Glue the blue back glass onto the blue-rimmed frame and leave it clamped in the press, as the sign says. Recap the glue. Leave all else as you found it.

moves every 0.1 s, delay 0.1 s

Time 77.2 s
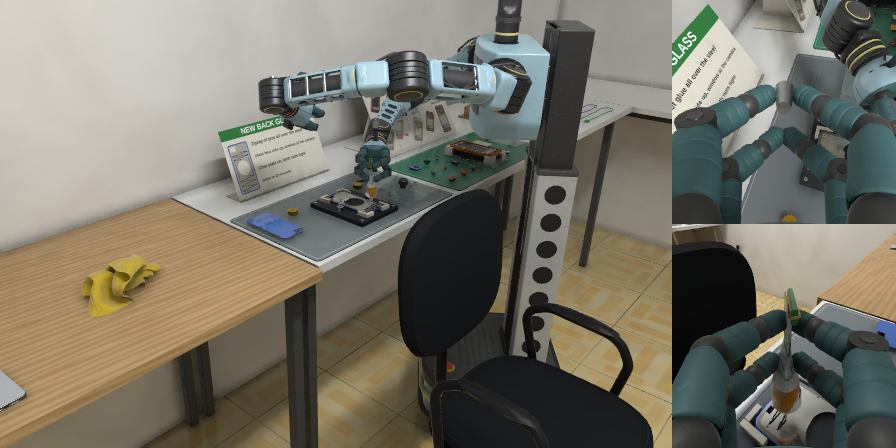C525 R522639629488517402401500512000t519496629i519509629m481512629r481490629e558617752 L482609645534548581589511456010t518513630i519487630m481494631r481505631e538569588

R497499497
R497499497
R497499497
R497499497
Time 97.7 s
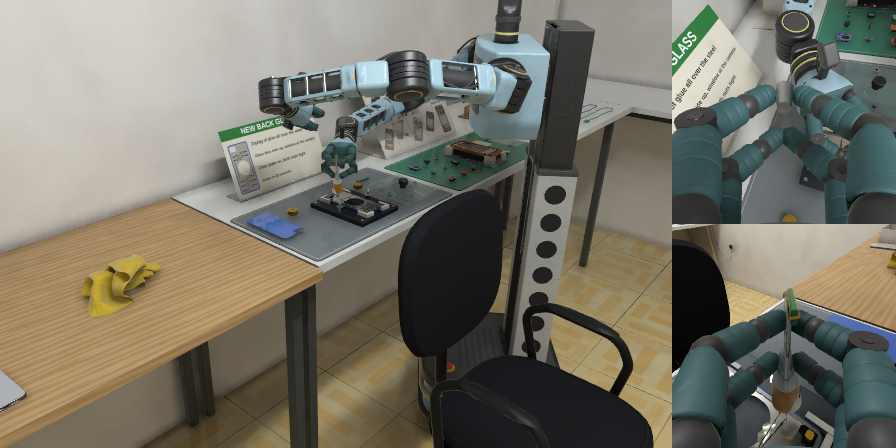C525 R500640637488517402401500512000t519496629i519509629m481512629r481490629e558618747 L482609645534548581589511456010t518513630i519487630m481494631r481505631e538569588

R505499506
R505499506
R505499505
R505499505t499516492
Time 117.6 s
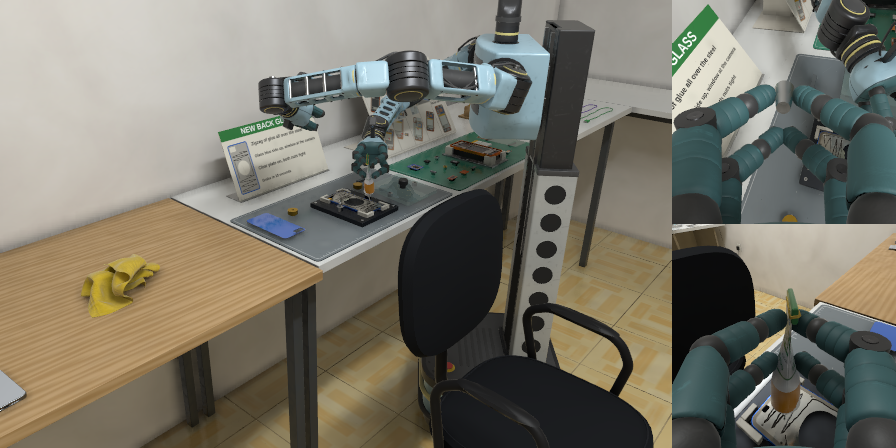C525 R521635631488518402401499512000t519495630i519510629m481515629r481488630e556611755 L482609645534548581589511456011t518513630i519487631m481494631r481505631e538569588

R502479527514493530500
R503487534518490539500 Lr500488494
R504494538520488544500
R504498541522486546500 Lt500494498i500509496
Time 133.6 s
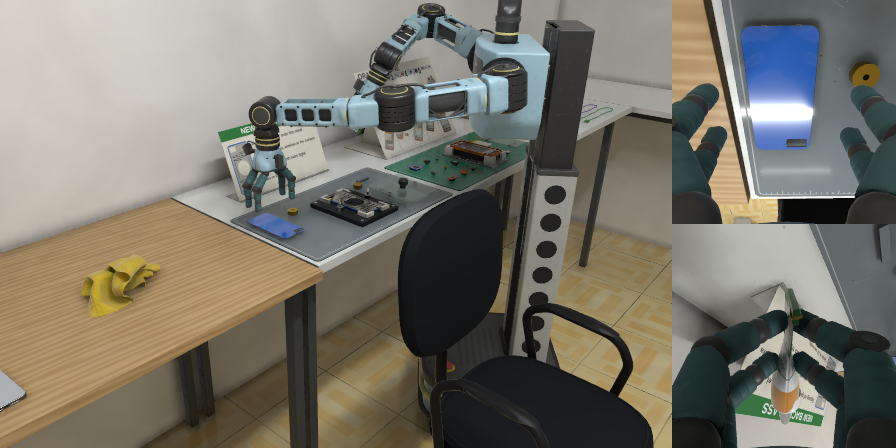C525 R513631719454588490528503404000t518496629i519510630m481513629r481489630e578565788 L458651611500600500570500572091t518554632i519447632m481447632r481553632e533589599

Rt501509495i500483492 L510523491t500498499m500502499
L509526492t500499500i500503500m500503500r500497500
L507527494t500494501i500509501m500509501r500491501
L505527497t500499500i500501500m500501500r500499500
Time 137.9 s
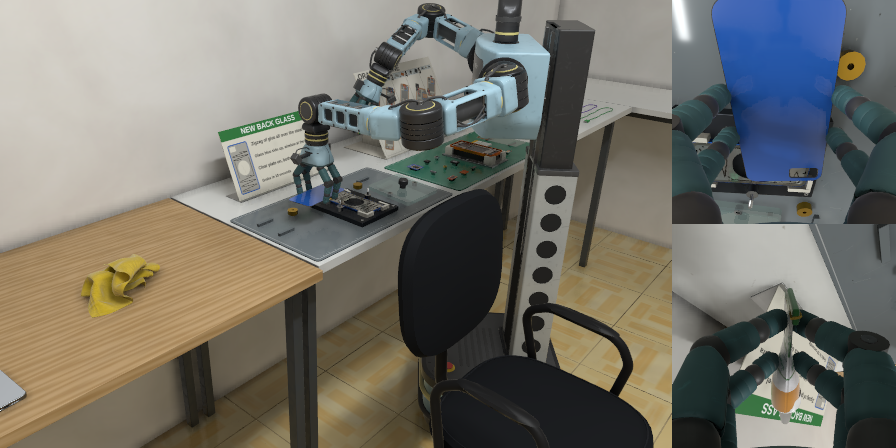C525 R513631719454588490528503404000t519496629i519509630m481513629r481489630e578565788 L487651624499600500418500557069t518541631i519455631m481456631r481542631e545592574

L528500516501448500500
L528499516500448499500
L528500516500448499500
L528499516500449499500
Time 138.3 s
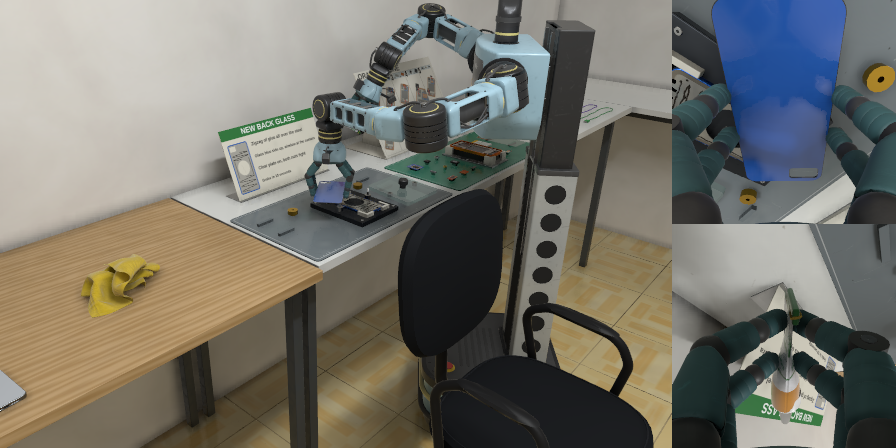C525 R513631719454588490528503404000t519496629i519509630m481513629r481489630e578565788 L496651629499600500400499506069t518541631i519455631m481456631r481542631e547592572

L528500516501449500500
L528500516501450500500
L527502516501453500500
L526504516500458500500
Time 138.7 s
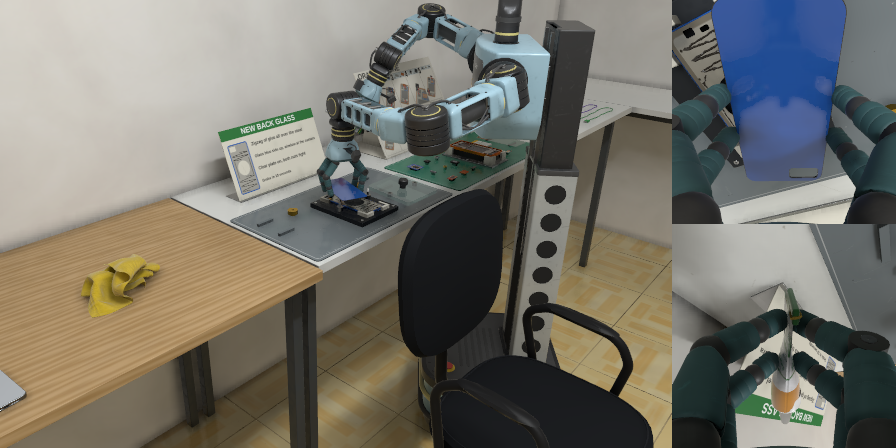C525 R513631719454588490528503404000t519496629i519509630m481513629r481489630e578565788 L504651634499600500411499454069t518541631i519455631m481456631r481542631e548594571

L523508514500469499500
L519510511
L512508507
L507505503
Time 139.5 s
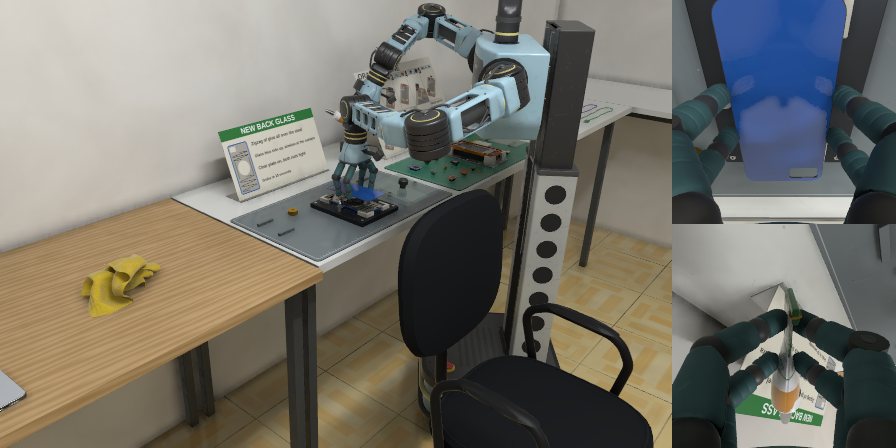C525 R513631719454588490528503404000t519496629i519509630m481513629r481489630e578565788 L511655638500600500431500427069t518541631i519455631m481456631r481542631e549596571

L501500500
L501504499
L500509499500501500500
L500514498500502500500
L499516498
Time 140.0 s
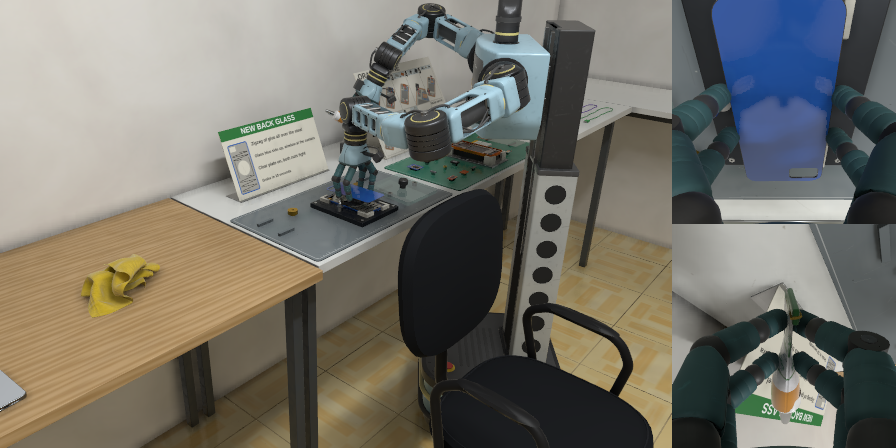C525 R513631719454588490528503404000t519496629i519509630m481513629r481489630e578565788 L511656638500600500431500428069t518541631i519455631m481456631r481542631e549597571

L500516498e500502501
L500513499501501501500
hold
L501504500
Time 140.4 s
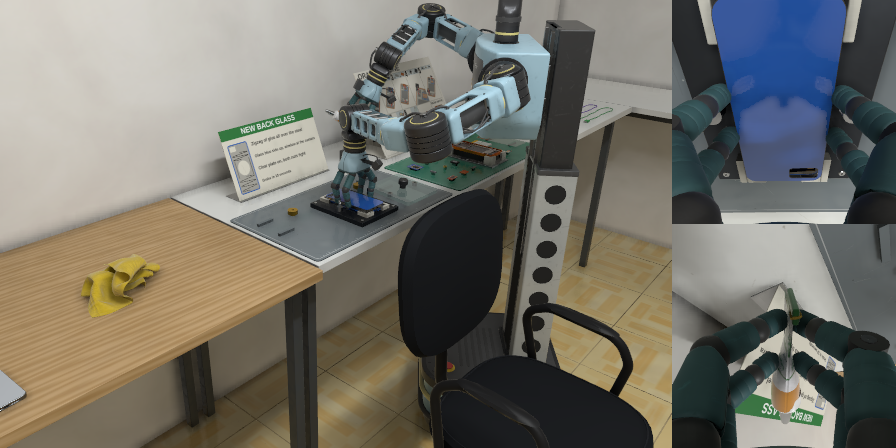C525 R513631719454588490528503404000t519496629i519509630m481513629r481489630e578565788 L511661638500600501430500429069t518541631i519455631m481456631r481542631e549598571

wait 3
Lt500496500i500507500m500506500r500494500
Lt500499500i500499500m500499500r500499500
Lt500502500i500498500m500498500r500502500
Lt500504500i500496500m500496500r500504500
Lt500508500i500495500m500495500r500506500
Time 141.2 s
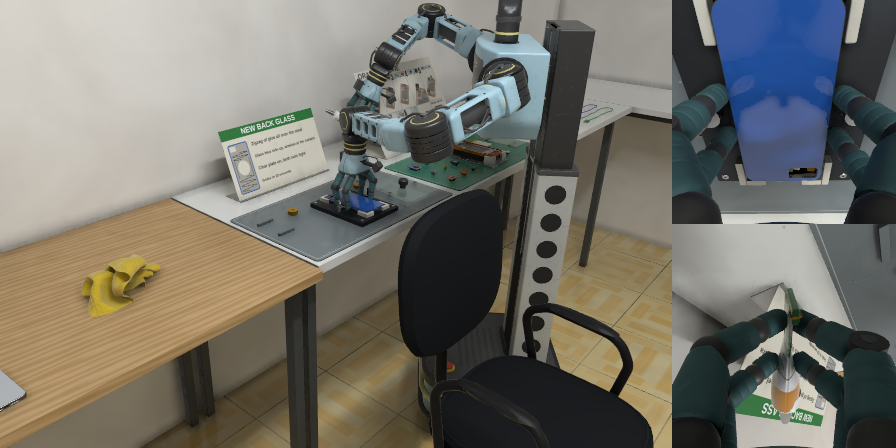C525 R513631719454588490528503404000t519496629i519509630m481513629r481489630e578565788 L511662638499600501430500429073t518542631i519453631m481454631r481543631e549598571

Lt500506500m500496500
Lt500503500i500501500m500499500r500503500
Lm500501500r500501500
hold
Li500501500
Rt499509495i501483491m501482491r501518491
hold
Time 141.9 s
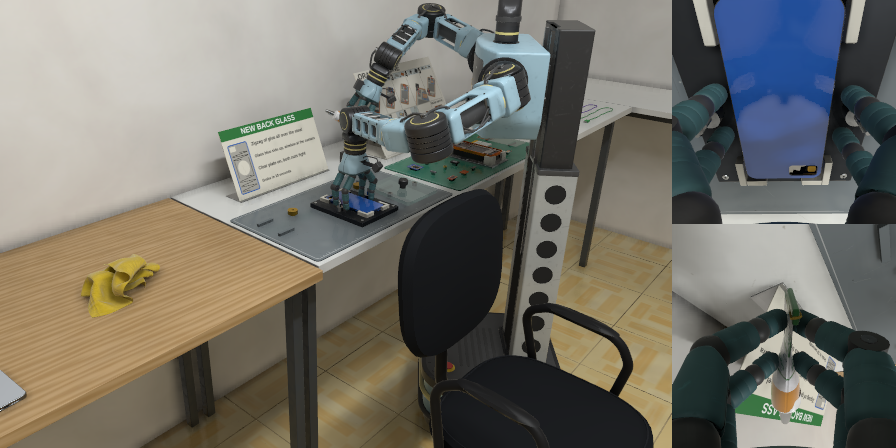C525 R513631719454588490528503404000t519496629i519509630m481513629r481489630e578565788 L511662638499600501430500429081t518548631i519452631m481451631r481548631e549598571

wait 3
L500499500
hold
hold
L500500500
hold
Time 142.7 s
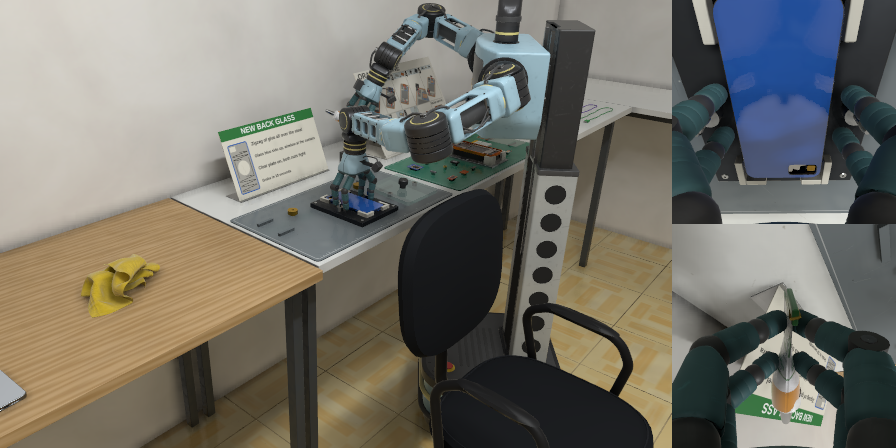C525 R513631719454588490528503404000t518496629i519509629m481513629r481489630e578565788 L511662638499600501430500429081t518548631i519452631m481451631r481548631e549598571

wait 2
L501493500
L502485500t500498500i500501500m500501500
L504473503t500499500r500499500
L508465507t500497500i500503500m500503500r500497500
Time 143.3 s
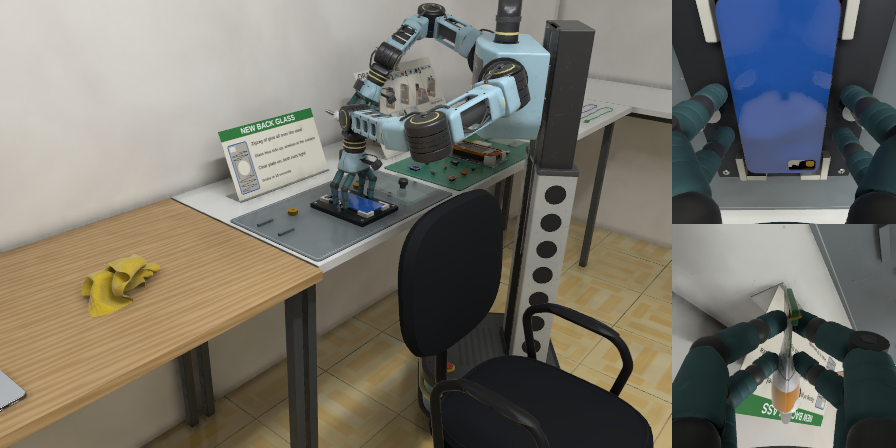C525 R513631719454588490528503404000t518496629i519509629m481513629r481489630e578565788 L511659638499600501430500429080t518547631i519452631m481452631r481548631e549597571

L515466514t500496500i500506500m500506500r500495500
L521473521t500495500i500504500m500504500r500496500
L527482526499500499500t500497500
L530489529t500494500i500508500m500508500r500492500
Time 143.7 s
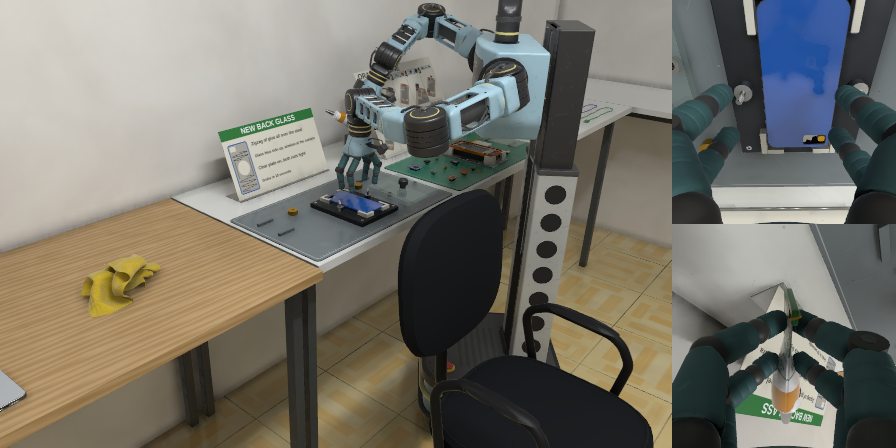C525 R513631719454588490528503404000t518496629i519509629m481513629r481489630e578565788 L515650642499600501430500429071t518543631i519456631m481456631r481544631e548595571

L532494532t500498500i500502500m500502500r500499500
L533496532t500495500i500507500m500507500r500493500
L533497533500499500500i500503500m500503500r500496500
L534497533t500496500i500505500m500505500r500495500
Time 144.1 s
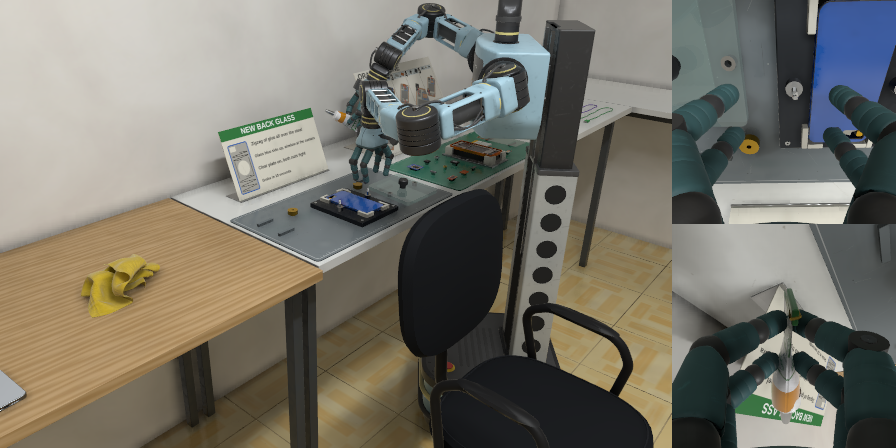C525 R513631719454588490528503404000t518496629i519509629m481513629r481489630e578565788 L524648651500600500430500429061t518539631i519461631m481461631r481539631e544595577

L534497533t500496500i500504500m500504500r500496500
L534496533i500505499m500505499r500495499
L533496533500500499500t500496500i500504500m500504500r500496500e486503530
L532496531i500504500m500504500r500496500e487503532
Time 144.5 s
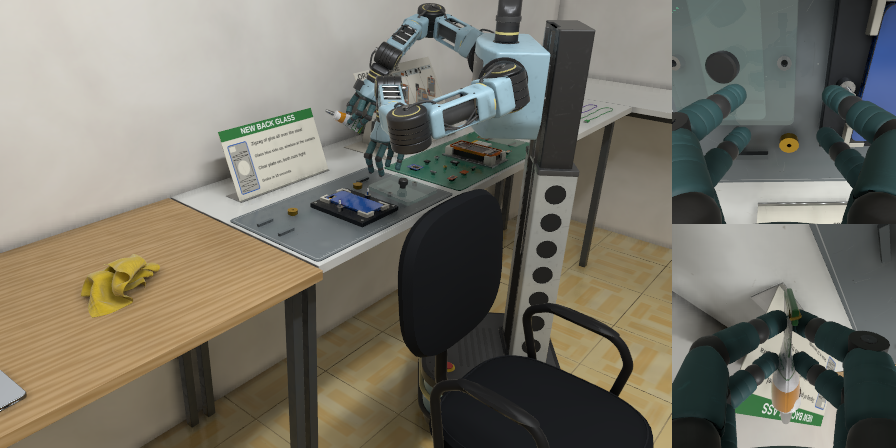C525 R513631719454588490528503404000t518496629i519509629m481513629r481489630e578565788 L534647662499600500430499428052t518534631i519466631m481466631r481534631e540597584

L528497527t500494499i500509499m500509499r500491499e489501529
L523498522t500498500i500503500m500503500r500497500
L515498514t500495500i500507499m500507499r500493499
L509499507t500500501i500498501m500498501r500502501
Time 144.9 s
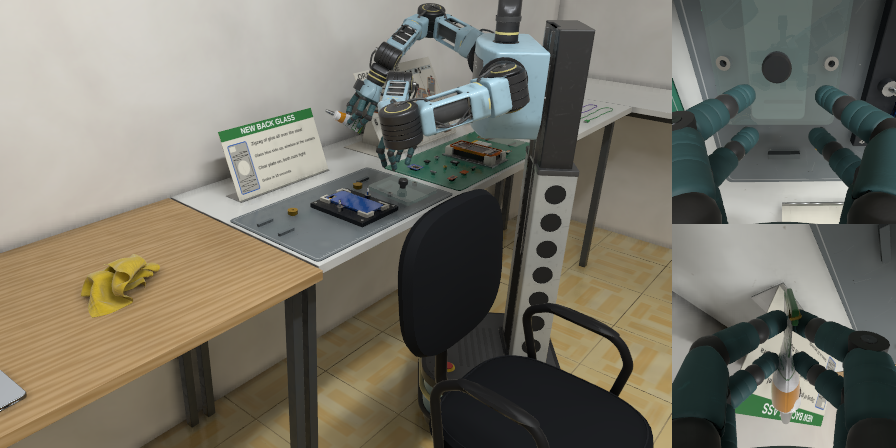C525 R513631719454588490528503404000t518496629i519509629m481513629r481489630e578565788 L543646670500600499430500428041t518529631i519472631m481472631r481528631e536598595

Lr500502500
Lt500502500
Li500498500m500498500r500502500
hold
L501500499t500499500i500502499m500502499r500499500
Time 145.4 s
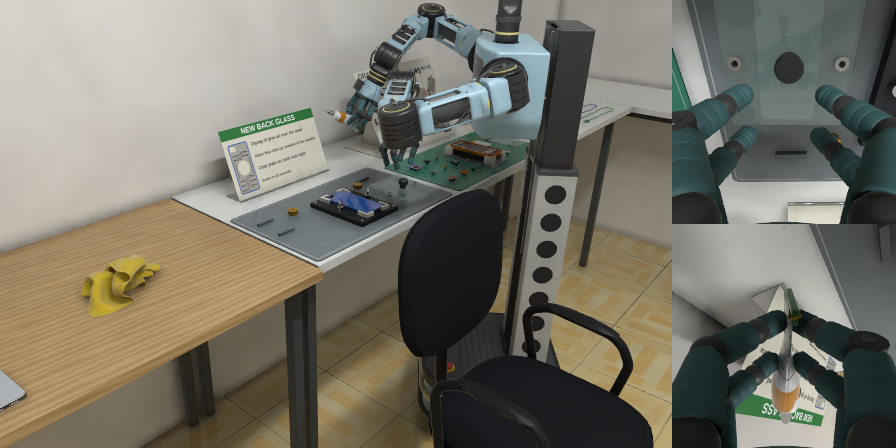C525 R513631719454588490528503404000t518496629i519509629m481513629r481489630e578565788 L544646671500600500430500428044t518530631i519470631m481470631r481530631e536598596

L501505498502500502500i500501500m500501500
L502512496503500503500t500499500r500499500
L502520494505499505500t500495499i500507499m500507499r500493499
L503526493505499505500t500497500i500503500m500503500r500497500
L502528495504500505500t500495499i500509498m500509498r500491498
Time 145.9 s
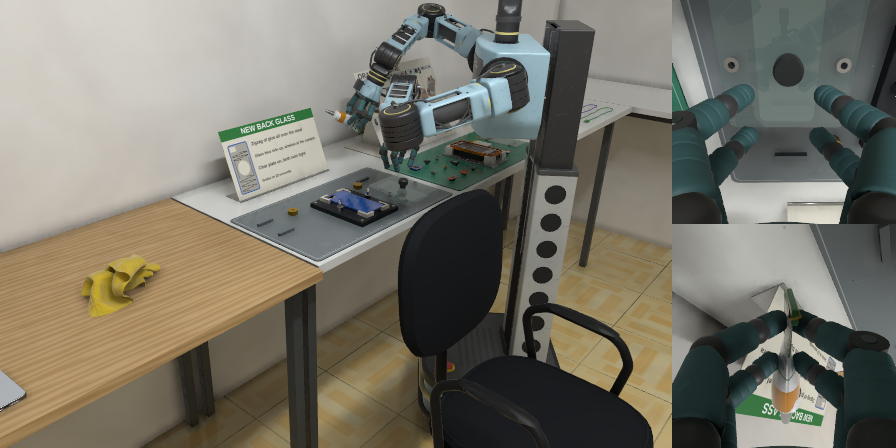C525 R513631719454588490528503404000t518496629i519509629m481513629r481489630e578565788 L544649670498600502430500428040t518528631i519472631m481472631r481528631e537599594

L501527497503500503500t500501500i500500501m500500501r500501500
L500524499t500500501r500501501
L500520500t500501501i500497501m500497501
L500514500
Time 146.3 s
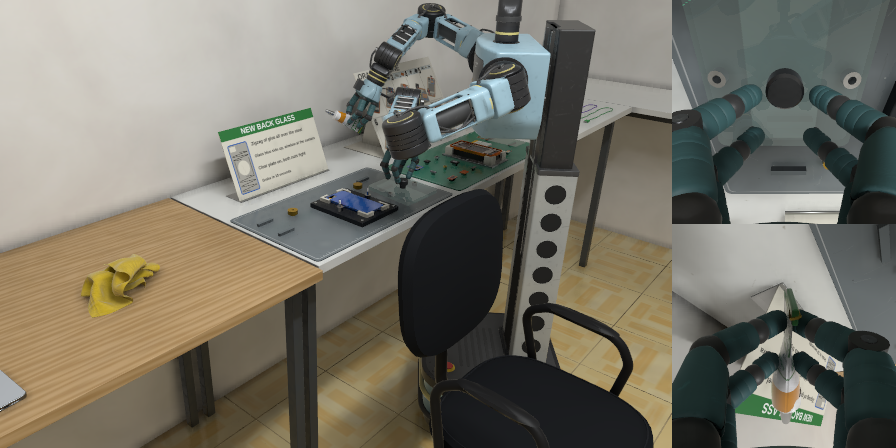C525 R513631719454588490528503404000t518496629i519509629m481513629r481489630e578565788 L544657669494600506431500428034t518526631i519476631m481476631r481524630e539603590

hold
hold
Lt500494500i500507500m500507500r500493500
Lt500494499i500507498m500507498r500493498
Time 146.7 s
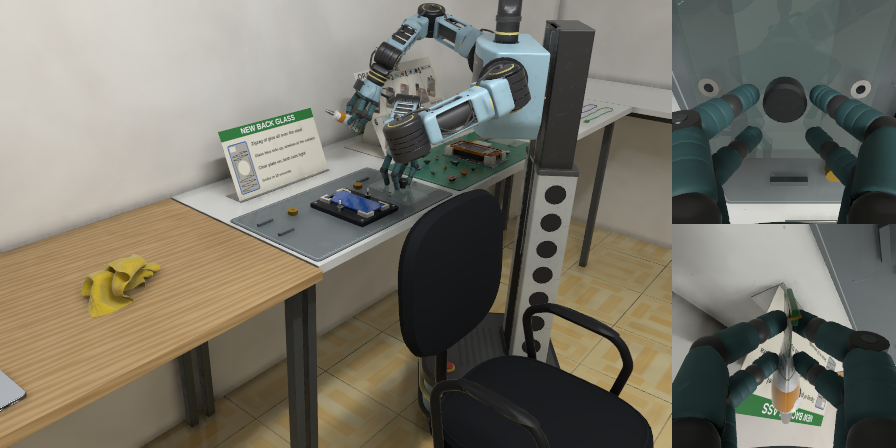C525 R513631719454588490528503404000t518496629i519509629m481513629r481489630e578565788 L544661670494600506431500428035t518526631i519475631m481474631r481526631e540604590

Lt500486495i500522492m500522492r500478492
Lt500478490i500533483m500533483r500467483
Lt500479491i500532484m500529485r500471485
Lt500486496i500522491m500509497r500491497
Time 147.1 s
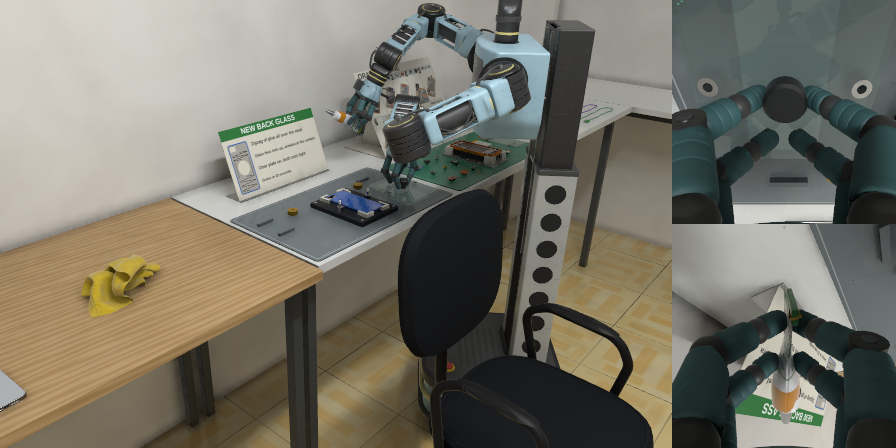C525 R513631719454588490528503404000t518496629i519509629m481513629r481489630e578565788 L544661670494600506431500428020t518519629i519482630m481494625r481506625e540605590

Lt500492498i500514496m500501501r500499501
Li500514495r500499500
Lt500491497m500502499r500498499
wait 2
L501492500
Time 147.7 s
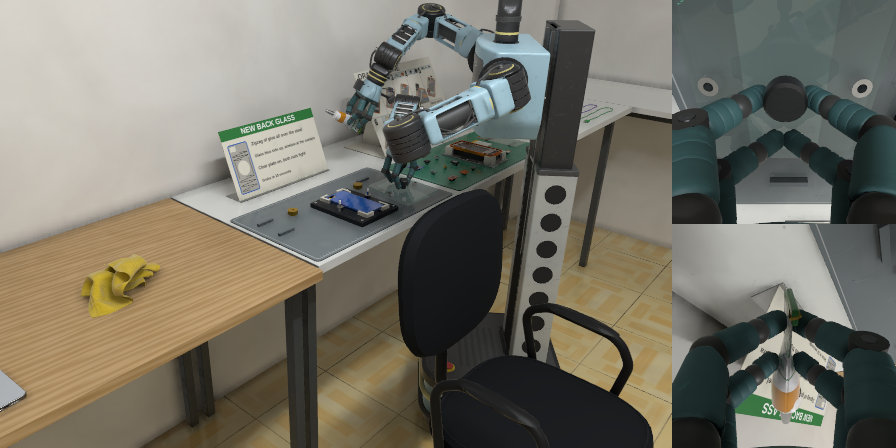C525 R513631719454588490528503404000t518496629i519509629m481513629r481489630e578565788 L544661670494600506431500428020t519519630i519483630m481493627r481507627e540605590

L500484499
L499471498
L496462496
L488463489499500499500t500490497i500516494m500504498r500495498
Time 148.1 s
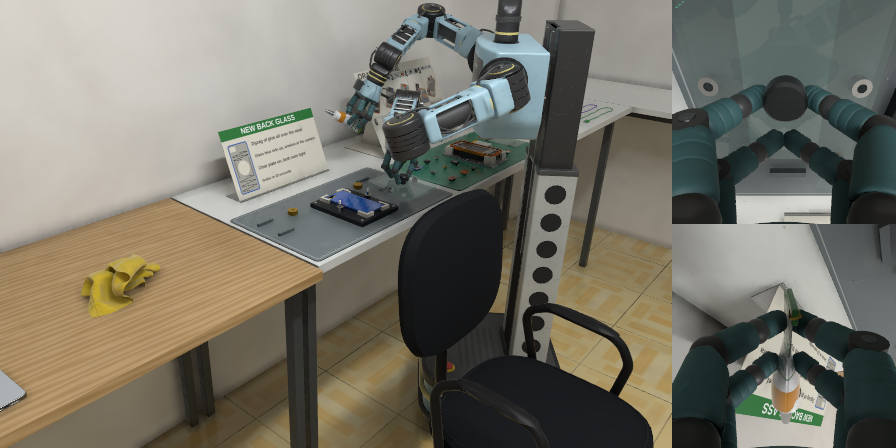C525 R513631719454588490528503404000t518496629i519509629m481513629r481489630e578565788 L543656669494600506431500428020t518519630i519482630m481493626r481507627e539603590

L478471481t500487495i500520491m500508496r500492496
L467482473498500498500t500485494i500524489m500511494r500489494
L460491468498499498500t500482493i500527487m500514492r500486492
L457495465497499498500t500480492i500530484m500517490r500483490
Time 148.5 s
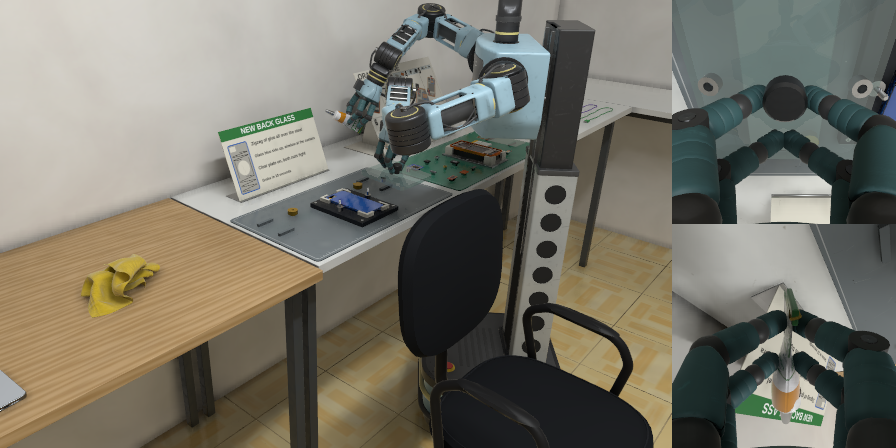C525 R513631719454588490528503404000t518496629i519509629m481513629r481489630e578565788 L535648663496600505431501428020t518518630i519483630m481494626r481506626e540598584

L455498464497499498500t500478490i500533481m500519488r500481488
L455498464497499498500
L455499464497499498500
L456500464497499498500
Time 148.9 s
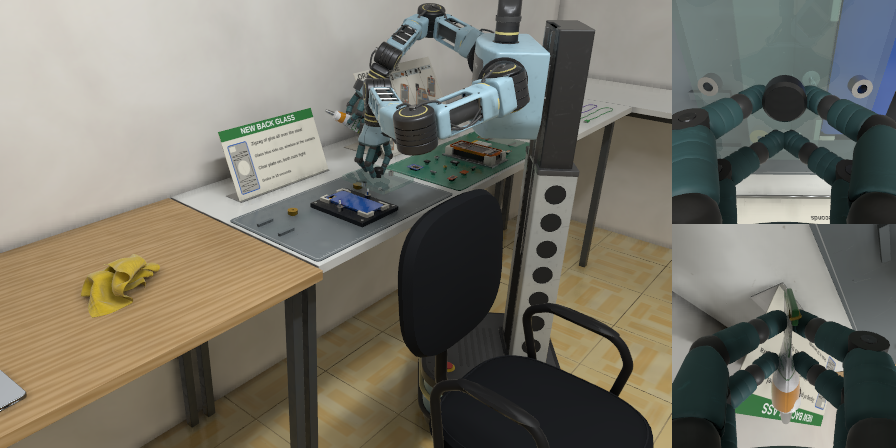C525 R513631719454588490528503404000t518496629i519509629m481513629r481489630e578565788 L522647653498600503431500427019t518518630i519483630m481495626r481505626e543596579

L459501466
L466503472498500499500
L476505479
L486504488499500500500
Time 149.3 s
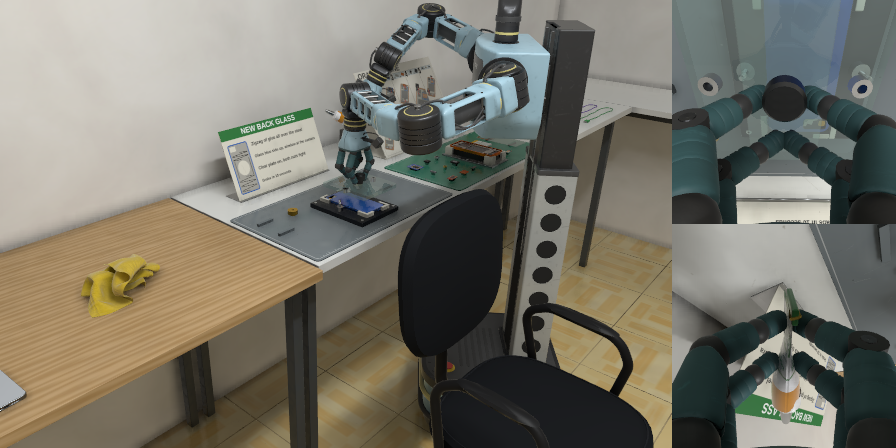C525 R513631719454588490528503404000t518496629i519509629m481513629r481489630e578565788 L510648644500600500432500427019t518518630i519483630m481495626r481505626e545594575

hold
Rt501509496i499484492m499481491r499518491
hold
hold
L501502500501500499500
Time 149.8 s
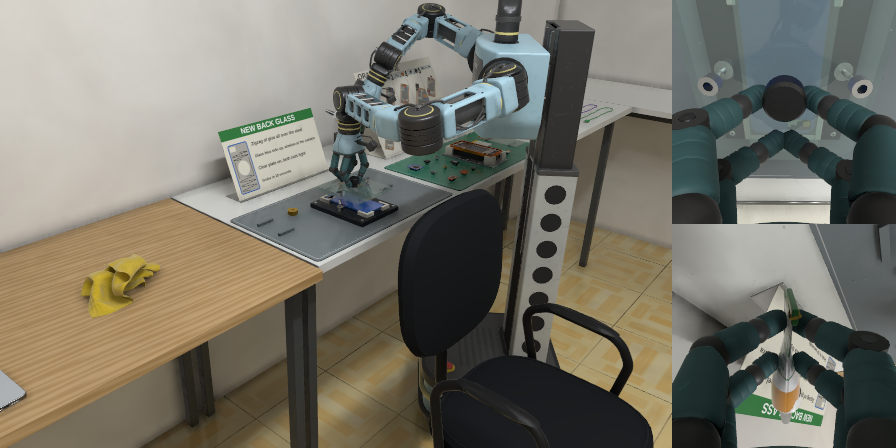C525 R513631719454588490528503404000t519496629i519509629m481513629r481489630e578565788 L507649641500600500432500427019t518518630i519483630m481495626r481505626e545595575

L501506500
L501509500
L501510500501500499500e500501500
L501509500
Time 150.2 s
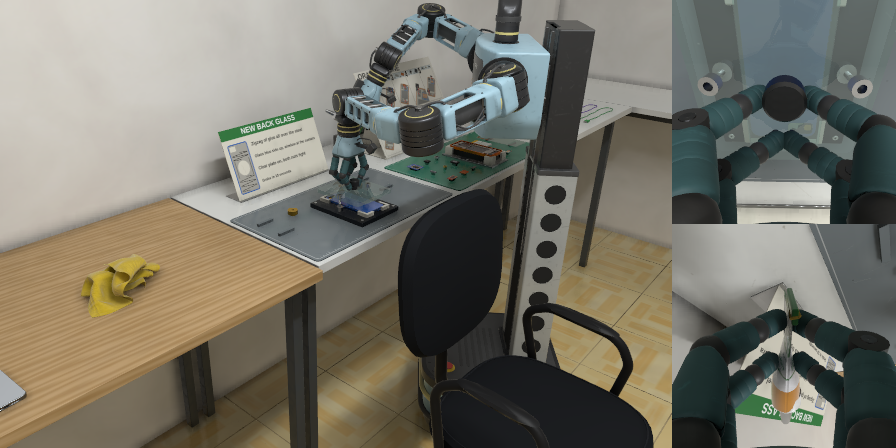C525 R513631719454588490528503404000t519496629i519509629m481513629r481489630e578565788 L507652642501600501432501427019t518518630i519483630m481495626r481505626e545595575

L501509499
L501508500
L501509500
L501508500
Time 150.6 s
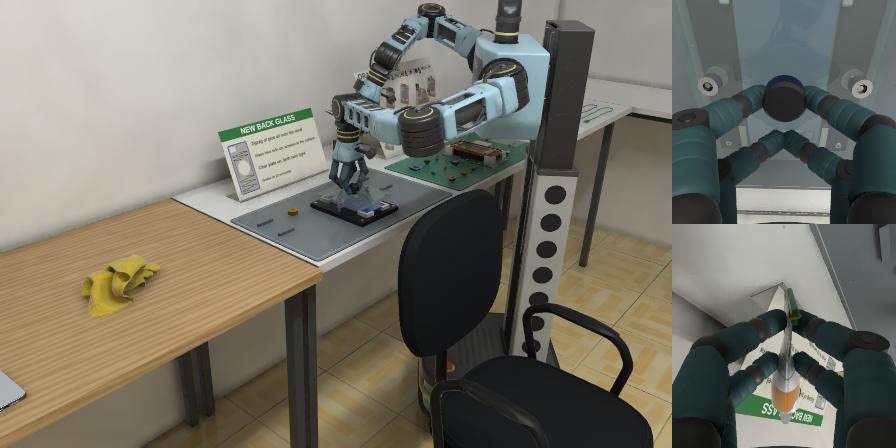C525 R513631719454588490528503404000t519496629i519509629m481513629r481489630e578565788 L507655642501600502432502427019t518518630i519483630m481495626r481505626e545596575

L501508500
hold
hold
hold
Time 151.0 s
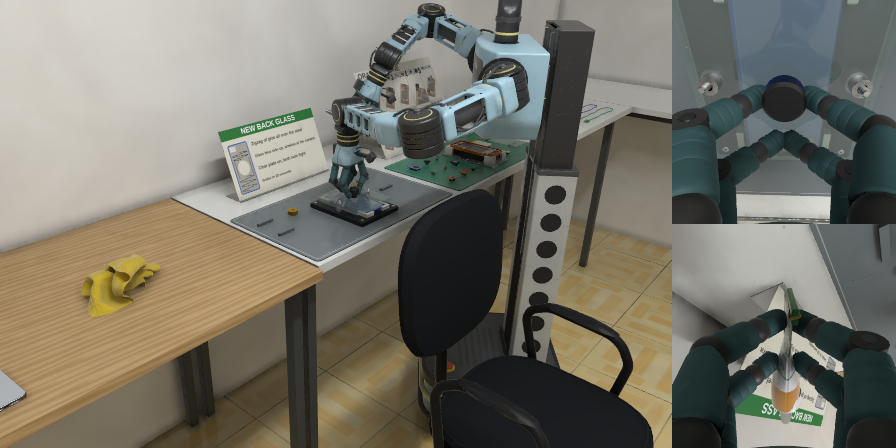C525 R513631719454588490528503404000t519496629i519509629m481513629r481489630e578565788 L507657642501600501432502427019t518518629i519483630m481495626r481505626e546597575

L501498500
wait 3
L501499500t500482493i500529484m500516490r500484490
Lt500492497i500513495m500507496r500493496
Lt500501500i500499500m500499500r500501500
Lt500503500i500497500m500496500r500504500
